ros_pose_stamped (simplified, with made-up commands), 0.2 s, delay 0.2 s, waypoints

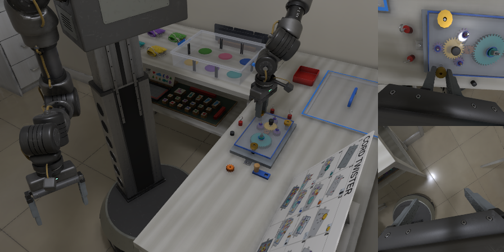R 334 -402 96, 23 -13 -97, -1 -99 13, 110. L 338 342 54, 0 0 -100, 18 -98 0, 25. Base. Camera 953 -413 789, -63 44 -64, 60 80 -4
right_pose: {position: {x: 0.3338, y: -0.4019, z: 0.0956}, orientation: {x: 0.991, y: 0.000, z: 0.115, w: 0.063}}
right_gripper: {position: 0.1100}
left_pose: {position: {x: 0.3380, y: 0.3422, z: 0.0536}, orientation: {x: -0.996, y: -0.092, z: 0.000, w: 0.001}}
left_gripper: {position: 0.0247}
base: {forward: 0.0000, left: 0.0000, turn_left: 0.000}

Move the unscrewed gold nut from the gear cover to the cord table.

right_pose: {position: {x: 0.3331, y: -0.4023, z: 0.0956}, orientation: {x: 0.991, y: 0.000, z: 0.115, w: 0.063}}
left_pose: {position: {x: 0.3378, y: 0.3415, z: 0.0555}, orientation: {x: -0.819, y: -0.573, z: 0.001, w: 0.001}}
left_gripper: {position: 0.0000}
base: {forward: 0.0000, left: 0.0000, turn_left: -0.001}
